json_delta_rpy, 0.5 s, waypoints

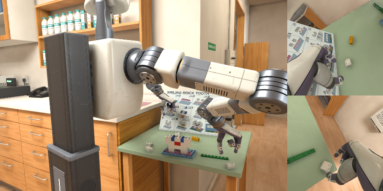R 421 -344 75, 1 1 -100, 77 -64 0, 32, tips 15 14 124, 15 80 125, 7 43 74, -10 41 66, -21 39 60. L 620 110 142, 0 0 -100, -51 86 0, 28, tips 16 -17 124, 15 -76 125, 6 -43 74, -10 -40 66, -21 -40 59. Base. Camera -473 -663 447, 74 66 -14, 67 -74 -3

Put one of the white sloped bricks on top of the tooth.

{"right": {"position": {"x": 0.2, "y": -7.3, "z": -36.1}, "rotation": {"roll": -0.9, "pitch": 0.6, "yaw": -2.2}, "thumb": {"thumb_x": 0.1, "thumb_y": -0.5, "thumb_z": 0.0}, "index": {"index_x": -0.2, "index_y": 0.2, "index_z": 0.0}, "ring": {"ring_x": 0.0, "ring_y": -0.9, "ring_z": 0.2}, "little": {"little_x": 0.2, "little_y": 0.1, "little_z": 0.2}}, "left": {"position": {"x": 0.1, "y": 0.1, "z": -0.2}, "thumb": {"thumb_x": 0.0, "thumb_y": -0.2, "thumb_z": 0.0}, "index": {"index_x": -0.1, "index_y": -0.6, "index_z": 0.0}, "middle": {"middle_x": -0.1, "middle_y": 0.0, "middle_z": 0.1}, "ring": {"ring_x": -0.1, "ring_y": -0.1, "ring_z": -0.5}, "little": {"little_x": -0.5, "little_y": 0.1, "little_z": -0.6}}, "base": {"forward": -0.1, "left": 0.0, "turn_left": 0.0}}
